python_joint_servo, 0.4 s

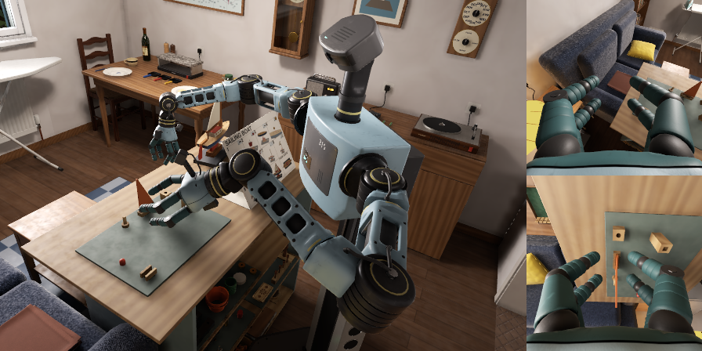R joints 75 72 -86 71 -83 71 40, 511 -491 187, 14 14 -98, -73 68 -1, 36, tips 19 -26 130, 19 26 131, -19 26 131, -19 -26 131. L joints 85 63 -71 131 -130 64 -33, 539 145 446, 83 -27 -49, -30 -95 1, 39, tips 19 28 131, 19 -28 131, -19 -28 131, -19 28 131. Torso joints 900. Base. Camera 521 777 924, -26 -80 -54, -96 26 8
right.servo_j([1.312, 1.253, -1.494, 1.239, -1.446, 1.243, 0.693])
right.gripper.move(0.036)
right.move_thumb(0.019, -0.026, 0.130)
right.move_index(0.019, 0.026, 0.131)
right.move_middle(-0.019, 0.026, 0.131)
right.move_ring(-0.019, -0.026, 0.131)
left.servo_j([1.482, 1.105, -1.231, 2.286, -2.269, 1.120, -0.574])
left.gripper.move(0.039)
left.move_thumb(0.019, 0.028, 0.131)
left.move_index(0.019, -0.028, 0.131)
left.move_middle(-0.019, -0.028, 0.131)
left.move_ring(-0.019, 0.028, 0.131)
torso.move(0.900)
base.move(0.000, 0.000, 0.000)

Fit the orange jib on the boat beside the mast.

right.servo_j([1.209, 1.100, -1.506, 1.144, -1.272, 0.966, 0.674])
left.servo_j([1.392, 0.753, -1.353, 2.013, -2.453, 1.079, -0.555])
left.gripper.move(0.040)
left.move_thumb(0.019, 0.028, 0.130)
left.move_index(0.019, -0.029, 0.131)
left.move_middle(-0.019, -0.029, 0.131)
torso.move(0.898)
